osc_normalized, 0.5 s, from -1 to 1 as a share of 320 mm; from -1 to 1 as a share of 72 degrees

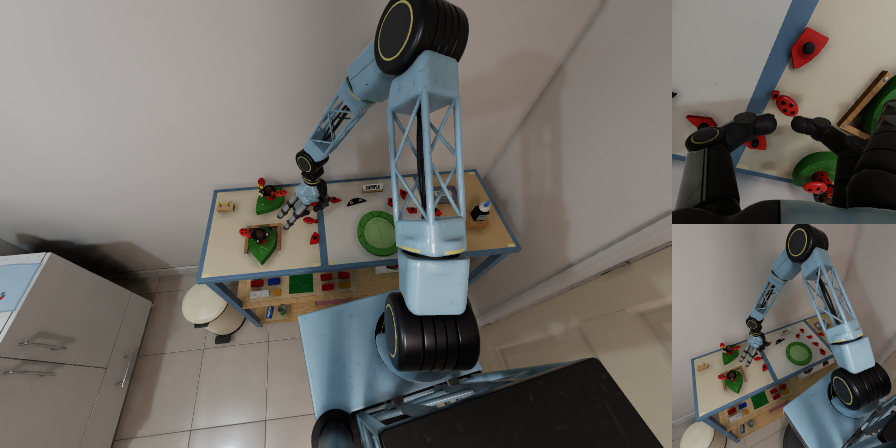R 632 124 925, -3 10 -99, -28 95 10, 17, tips 0 -21 158, 30 124 157, 0 19 160, -30 123 159. Camera 8 184 1773, 53 -14 -83, -25 -97 0

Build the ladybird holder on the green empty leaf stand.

[0.007, -0.022, -0.030, 0.003, 0.001, -0.009, 0.77, 0.000, 0.000, 0.000, 0.000, 0.000, 0.000, 0.000, 0.000, 0.000, 0.000, 0.000, 0.000]
